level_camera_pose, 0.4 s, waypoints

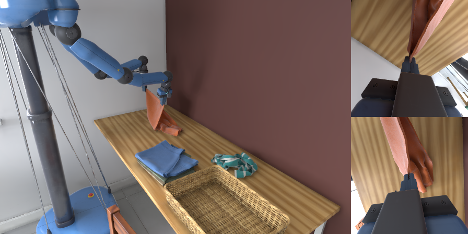R -93 589 1627, -18 94 30, 86 0 52, 3. L -242 544 1812, 0 100 0, -44 0 -90, 4. Base. Camera 805, 0 39 92, 100 0 0
R477647657482594530586500552003 L439636703500600500456500410004 B500500500

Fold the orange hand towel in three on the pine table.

R477635658492595531586491550001 L443630707503600509447509416002
